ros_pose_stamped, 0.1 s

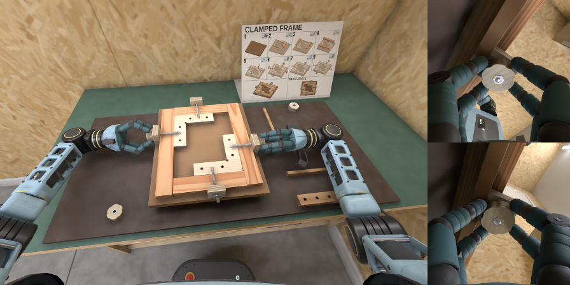R 473 -155 83, -12 99 0, -41 -5 91, 26, tips 18 -22 131, 19 20 131, -19 20 131, -19 -20 131. L 505 215 83, 11 -99 0, 56 6 82, 26, tips 18 22 131, 19 -20 131, -19 -20 131, -19 20 131. Base. Head 0 52. Camera 129 1 528, 61 0 -79, 0 -100 0
right_pose: {position: {x: 0.4733, y: -0.1546, z: 0.0826}, orientation: {x: -0.191, y: 0.681, z: 0.699, w: 0.108}}
right_gripper: {position: 0.0260}
right_thumb: {thumb_x: 0.0183, thumb_y: -0.0218, thumb_z: 0.1307}
right_index: {index_x: 0.0186, index_y: 0.0204, index_z: 0.1308}
right_middle: {middle_x: -0.0186, middle_y: 0.0205, middle_z: 0.1306}
right_ring: {ring_x: -0.0186, ring_y: -0.0199, ring_z: 0.1308}
left_pose: {position: {x: 0.5054, y: 0.2149, z: 0.0826}, orientation: {x: 0.662, y: 0.246, z: -0.173, w: 0.686}}
left_gripper: {position: 0.0257}
left_thumb: {thumb_x: 0.0182, thumb_y: 0.0216, thumb_z: 0.1308}
left_index: {index_x: 0.0186, index_y: -0.0203, index_z: 0.1306}
left_middle: {middle_x: -0.0186, middle_y: -0.0202, middle_z: 0.1308}
left_ring: {ring_x: -0.0186, ring_y: 0.0201, ring_z: 0.1309}
base: {forward: 0.0000, left: 0.0000, turn_left: 0.000}
head: {pan: -0.001, tilt: 0.907}

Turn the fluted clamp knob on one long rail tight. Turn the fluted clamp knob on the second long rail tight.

right_pose: {position: {x: 0.4724, y: -0.1546, z: 0.0825}, orientation: {x: -0.195, y: 0.680, z: 0.698, w: 0.112}}
right_gripper: {position: 0.0173}
right_thumb: {thumb_x: 0.0183, thumb_y: -0.0178, thumb_z: 0.1307}
right_index: {index_x: 0.0186, index_y: 0.0160, index_z: 0.1308}
right_middle: {middle_x: -0.0186, middle_y: 0.0165, middle_z: 0.1306}
right_ring: {ring_x: -0.0186, ring_y: -0.0209, ring_z: 0.1308}
left_pose: {position: {x: 0.5054, y: 0.2156, z: 0.0831}, orientation: {x: 0.663, y: 0.248, z: -0.173, w: 0.685}}
left_gripper: {position: 0.0168}
left_thumb: {thumb_x: 0.0182, thumb_y: 0.0176, thumb_z: 0.1308}
left_index: {index_x: 0.0186, index_y: -0.0163, index_z: 0.1306}
left_middle: {middle_x: -0.0186, middle_y: -0.0162, middle_z: 0.1308}
left_ring: {ring_x: -0.0186, ring_y: 0.0150, ring_z: 0.1312}
base: {forward: -0.0001, left: -0.0001, turn_left: 0.000}
head: {pan: 0.001, tilt: 0.908}
